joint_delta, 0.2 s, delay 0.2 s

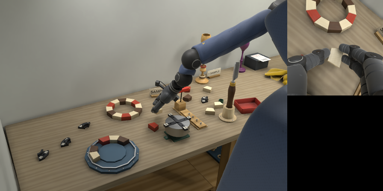R joints 111 35 -122 117 -48 -26 -137, 825 -97 894, 57 16 -81, 49 -85 17, 22, tips 0 -23 176, 15 18 176, -15 26 178. Torso joints 621. Base. Camera -275 655 1717, 74 -46 -49, -53 -85 0

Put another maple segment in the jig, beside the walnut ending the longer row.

R525376526531373484749485t500506498i500500500m500491498 B500500500
